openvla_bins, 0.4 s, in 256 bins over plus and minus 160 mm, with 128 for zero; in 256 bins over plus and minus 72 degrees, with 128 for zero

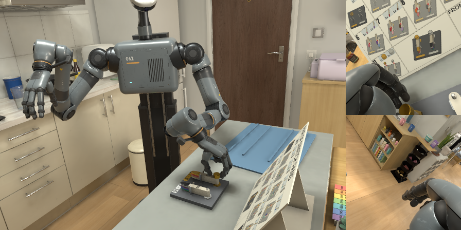R -449 -22 949, 8 94 35, -9 35 -93, 96, tips 17 -13 122, 29 106 123, 6 107 125, -18 107 121. L 154 206 948, 7 94 34, -95 -3 30, 26, tips 17 -25 123, 25 -69 124, 6 -68 125, -13 -40 66. Base. Camera 596, -7 -94 -34

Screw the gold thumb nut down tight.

128 128 128 128 128 128 255 128 128 128 128 128 128 128 128 128 128 128 128 128 129 129 129 136 131 46 128 127 128 128 130 128 128 131 128 128 128 128 128 128 128
